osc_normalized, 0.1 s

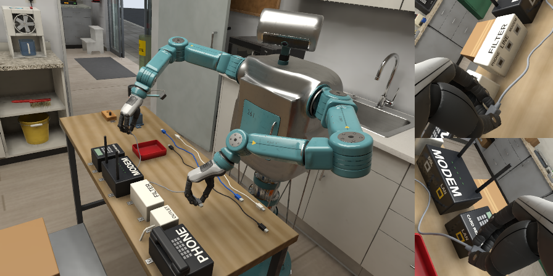R 542 -302 971, 5 -8 -100, 89 45 1, 8, tips 15 36 124, 22 59 125, 5 59 125. L 508 156 937, 5 9 -100, -91 42 -1, 8, tips 17 -34 123, 21 -60 125, 4 -55 125. Base. Camera 943 724 1520, -55 -70 -46, -82 57 10

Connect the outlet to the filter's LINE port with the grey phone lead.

[-0.028, 0.152, 0.039, 0.005, -0.003, 0.155, 1.00, 0.000, 0.000, 0.000, 0.000, 0.000, 0.000, 0.000, 0.000, 0.000, -0.005, -0.003, 0.075, 0.002, 0.001, -0.131, 1.00, 0.000, 0.000, 0.000, 0.000, 0.000, 0.000, 0.000, 0.000, 0.000, 0.000, 0.000, 0.000]
